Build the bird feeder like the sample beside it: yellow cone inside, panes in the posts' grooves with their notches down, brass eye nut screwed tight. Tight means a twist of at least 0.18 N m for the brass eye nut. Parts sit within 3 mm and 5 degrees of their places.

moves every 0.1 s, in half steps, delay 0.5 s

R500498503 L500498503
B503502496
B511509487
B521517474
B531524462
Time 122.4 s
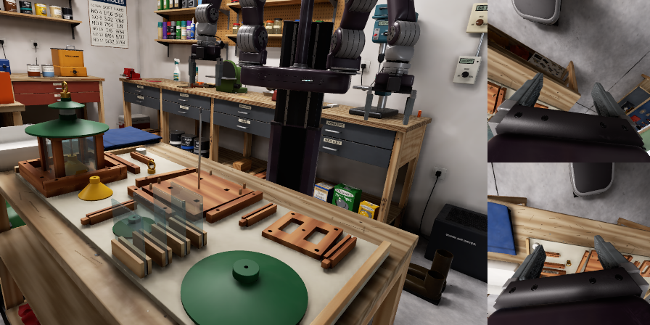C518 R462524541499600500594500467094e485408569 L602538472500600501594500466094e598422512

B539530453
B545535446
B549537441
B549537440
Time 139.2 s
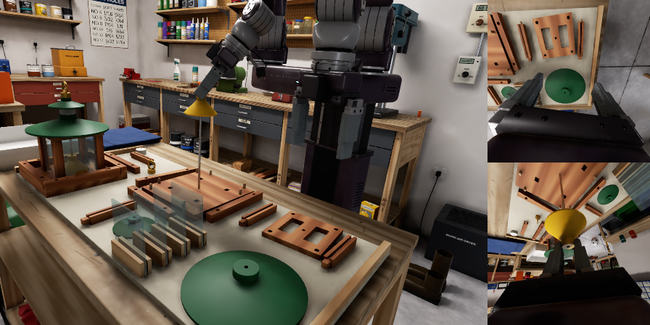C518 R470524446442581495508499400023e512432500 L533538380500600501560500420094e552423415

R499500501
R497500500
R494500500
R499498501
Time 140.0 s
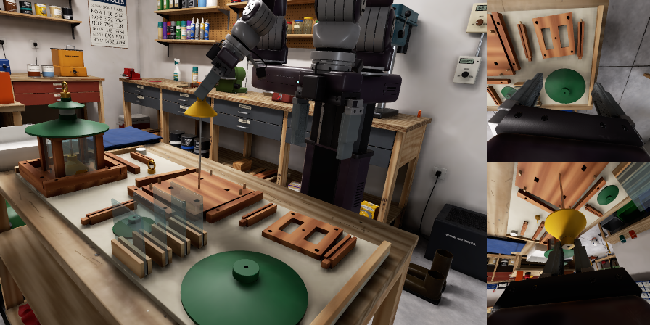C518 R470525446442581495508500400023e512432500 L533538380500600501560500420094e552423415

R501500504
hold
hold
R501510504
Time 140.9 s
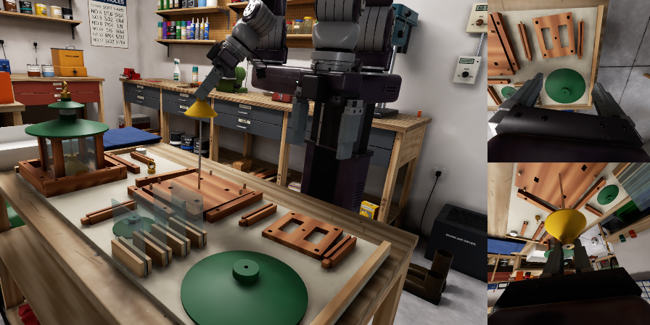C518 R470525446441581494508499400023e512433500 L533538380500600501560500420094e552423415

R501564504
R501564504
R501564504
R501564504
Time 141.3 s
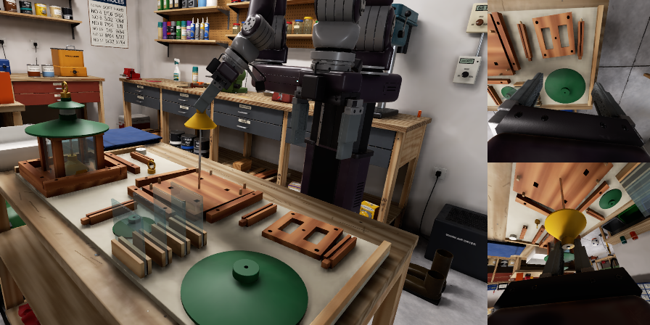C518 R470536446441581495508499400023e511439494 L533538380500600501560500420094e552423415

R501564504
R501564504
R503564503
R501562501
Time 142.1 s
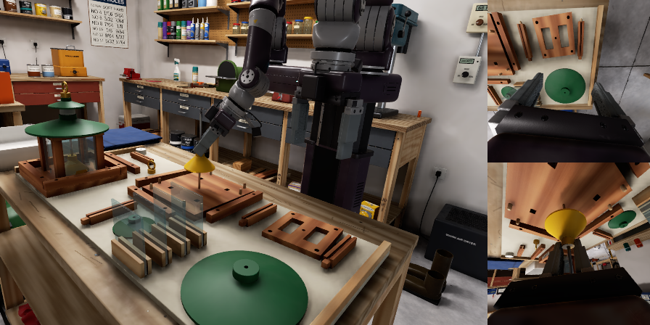C518 R470565447441581495508499400023e510461485 L533538380500600501560500420094e552423415

R501502504
R500500503
hold
hold
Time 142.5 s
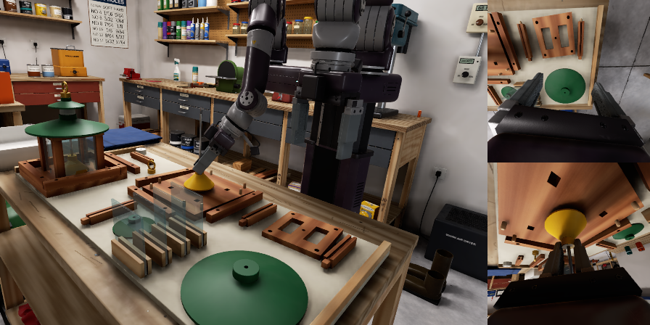C518 R470576447441581495508499400023e510469483 L533538380500600501560500420094e552423415

R500500503500500500510
R500500503500500500509
hold
hold
hold
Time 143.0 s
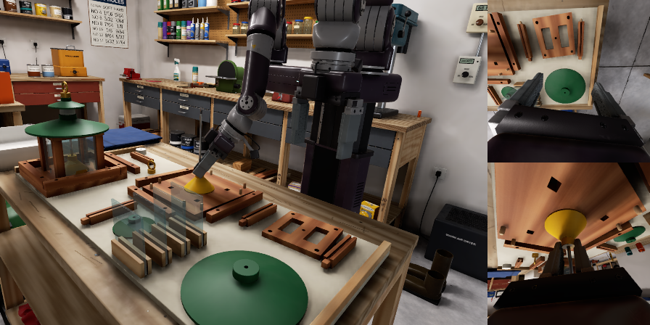C518 R470576446442581495508499400023e510470483 L533538380500600501560500420094e552423415

hold
R508488503
R515478505
R525466507500500494500
R532454511501500486500
R537444526503500470500
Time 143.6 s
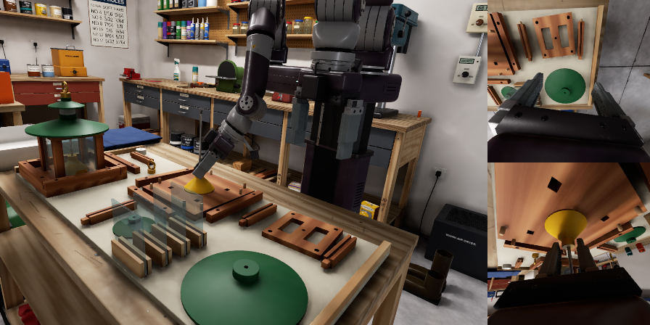C518 R470577447442581495508499400032e510470483 L533538380500600501560500420094e552423415

R535440544505500455500
R523444560507502448500
R511452568507502445500
R497460573505500449500
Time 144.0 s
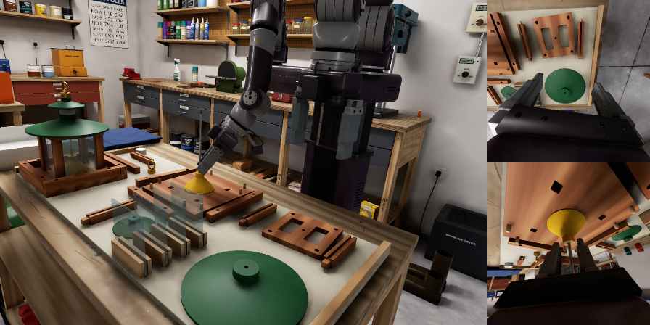C518 R474571447444583495508499400032e512462486 L533538380500600501560500420094e552423415

R475470580503500462500
R450486578503502473500
R426514565e409502510 Le501500501
R411536548
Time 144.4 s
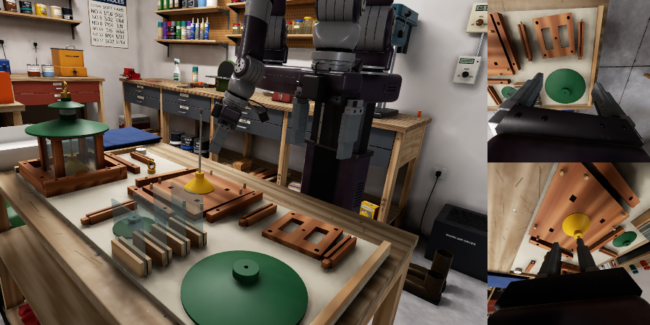C518 R481559457474596497508500400032e503440490 L533538380500600501560500420094e552423415

R409550531
R414552519
R424544515
R435534518
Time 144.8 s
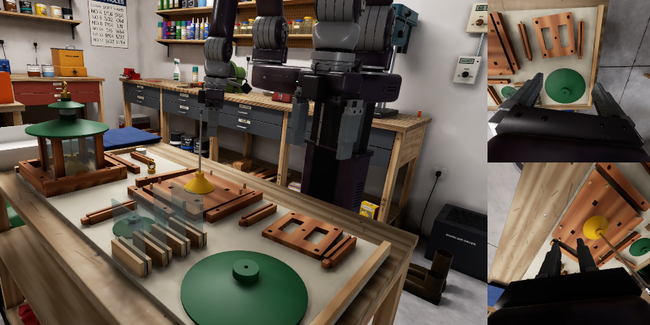C518 R473555473499600499508499400032e484432492 L533538380500600501560500420094e552423416

R448522520
R461514517
R475506514
R488502511
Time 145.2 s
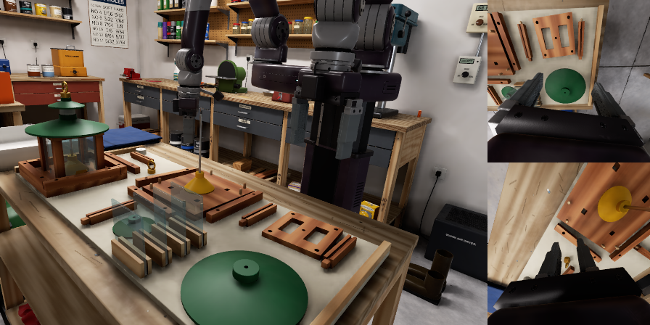C518 R454565478500600500508500400032e469443494 L533538380500600501560500420094e552423416

hold
hold
hold
R500498503
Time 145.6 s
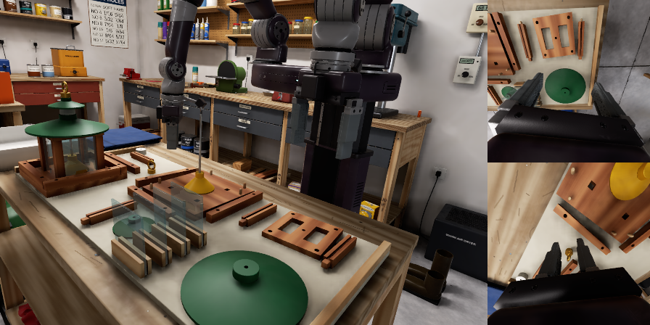C518 R444570482499600500508500400032e464447497 L533538380500600501560500420094e552423416

hold
hold
hold
hold
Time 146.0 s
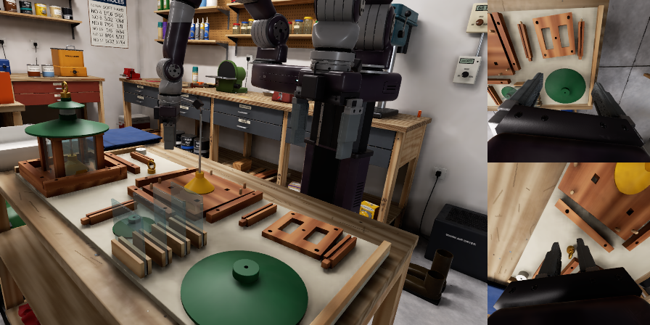C518 R443570483499600500508500400032e463447497 L533538380500600501560500420094e552423416

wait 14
R500504494500492500500
R501508486500484500500
R502512476500470500500
R503514470500454500500
R503516468500446500500
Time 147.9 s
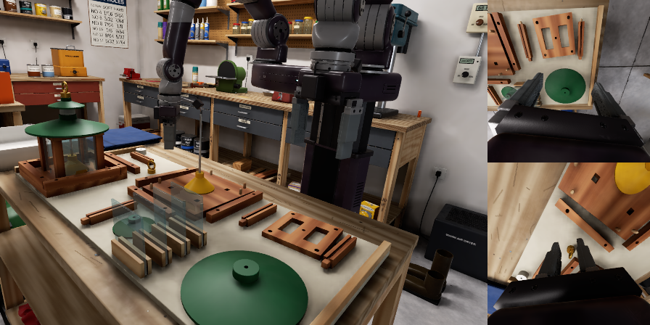C518 R443570483499600500508500400032e463447497 L533538380500600501560500420094e552423416

R503516468500444500500
R504518472500448500500
R504522478499456501500
R501528486497472500500
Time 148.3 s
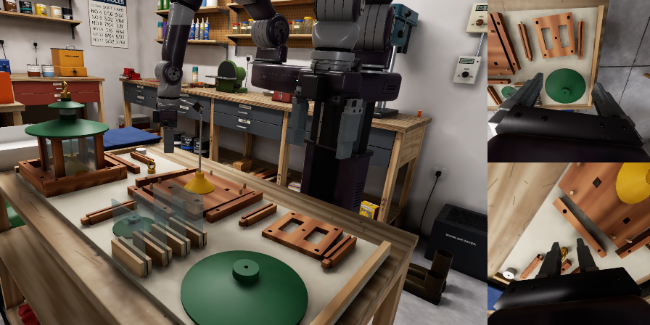C518 R443573478499600500530500405032e464451493 L533538380500600501560500420094e552423416

R500534494499486499500
R500528500500494500500
R501516501
R501506501
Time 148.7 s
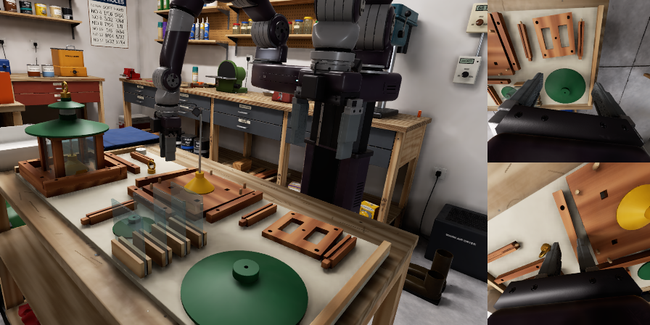C518 R443577471499600500564501423032e465456489 L533538380500600501560500420094e552423416

R501500501
hold
hold
hold
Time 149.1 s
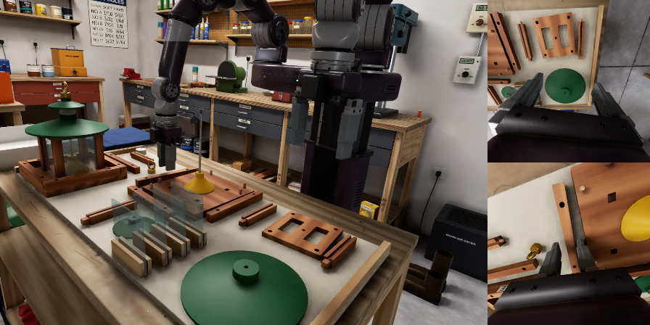C518 R443583470499600500569501428032e464461487 L533538380500600501560500420094e552423416

R501508501 Le504508507
R503520500499500501500
R503526500
R501528501
R501526501
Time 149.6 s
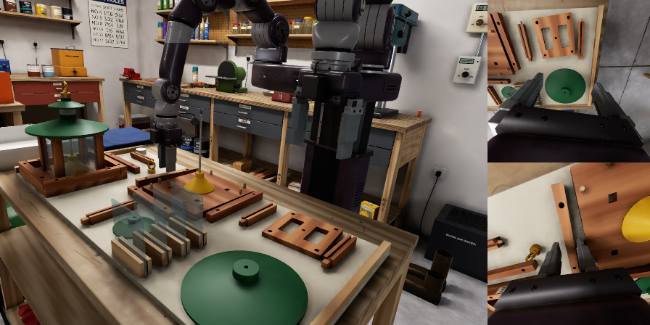C518 R443583470499600500569501428032e464462487 L533538380500600501560500420094e552423416

R500516503
hold
R501500501
hold
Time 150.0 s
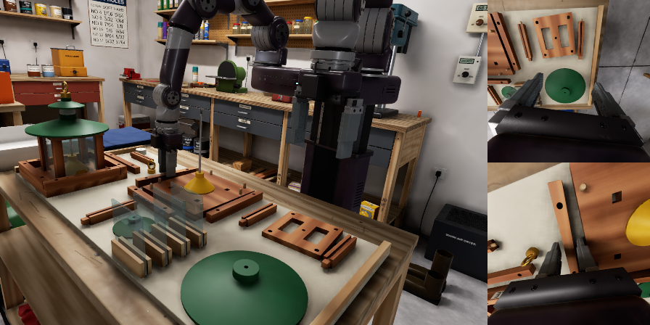C518 R444589470499600500569501428032e463467487 L533538380500600501560500420094e553424417

R501498501500500500468
hold
hold
hold
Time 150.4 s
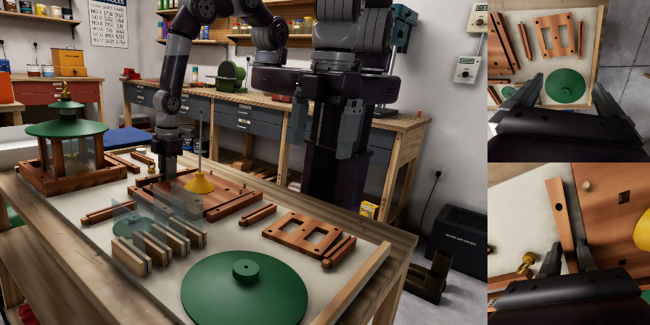C518 R443591470499600499569501428032e463469487 L533538380500600501560500420094e553424417

hold
hold
R500488503
R500474503
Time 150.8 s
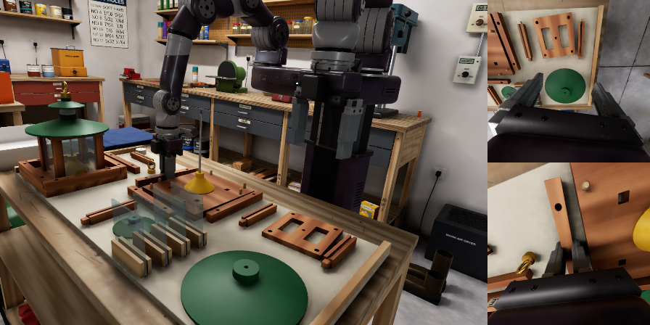C518 R444591470499600500569501428018e463469487 L533538380500600501560500420094e553424417

R501456501500498500500
R503444500500494500500
R507442499500492500500
R511448498501492499500
R519466494501494499500
R526482490500494500500
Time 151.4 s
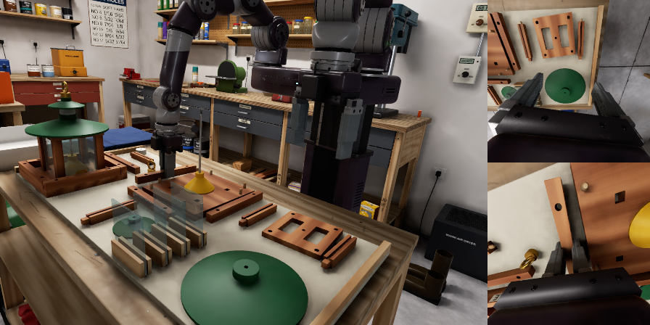C518 R443586470498600499569501428018e464464487 L533538380500600501560500420094e553424417

R535496485499494499500
R539506483499494499500
R530518489
R517526495
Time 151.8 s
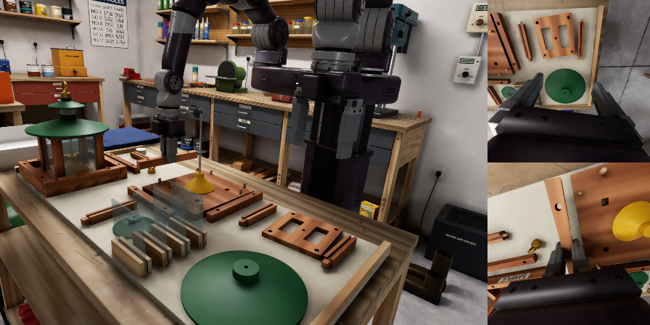C518 R446576469499600500573501432018e467454488 L533538380500600501560500420094e553424417

R506524497
R503516500
hold
R500500503
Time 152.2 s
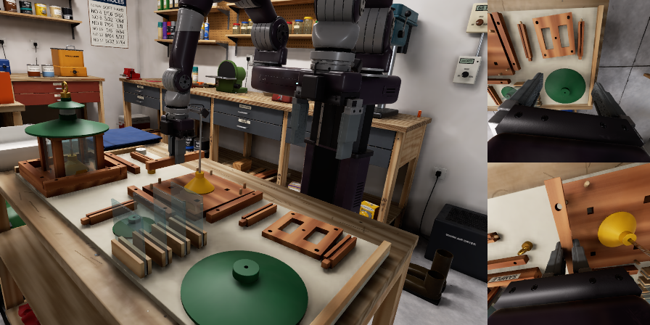C518 R453577465499600499576500435018e471455484 L533538380500600501560500420094e553424417

hold
hold
hold
hold
